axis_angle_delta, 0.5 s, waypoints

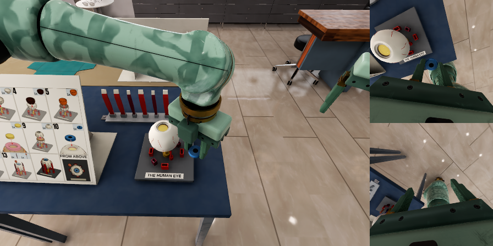R 454 -352 221, 1 -1 -100, -56 -83 0, 93. L 406 -17 154, 0 0 -100, -57 -82 0, 30. Base. Camera 181 2 487, 67 2 -74, 3 -100 0

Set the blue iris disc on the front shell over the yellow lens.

right position: 0.0 0.0 0.0
left position: 6.4 7.7 3.0; rotation: 0.21 0.12 0.97 2.0; gripper: 2.6
base: 0.0 0.0 0.0
